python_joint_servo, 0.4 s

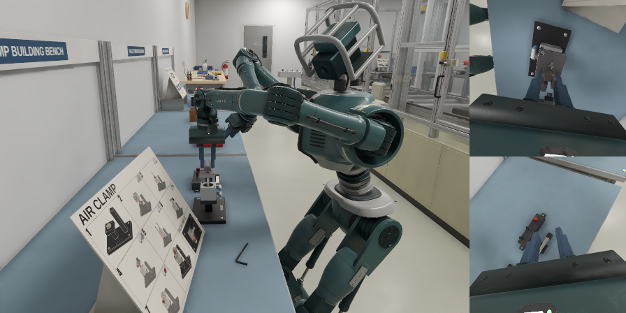R joints 137 33 -121 137 -86 102 150, 348 -240 204, 35 -61 -71, -87 -50 0, 30. L joints 110 9 -102 79 111 -85 -35, 476 -13 170, 1 -1 -100, 98 -21 1, 23. Torso joints 336. Base. Camera 661 1001 517, -25 -92 -30, -97 26 0
right.servo_j([2.390, 0.576, -2.108, 2.395, -1.496, 1.772, 2.626])
right.gripper.move(0.030)
left.servo_j([1.921, 0.157, -1.775, 1.383, 1.935, -1.489, -0.610])
left.gripper.move(0.023)
torso.move(0.336)
base.move(0.000, 0.000, 0.000)

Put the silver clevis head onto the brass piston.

left.servo_j([1.908, 0.165, -1.777, 1.392, 1.931, -1.483, -0.610])
left.gripper.move(0.000)
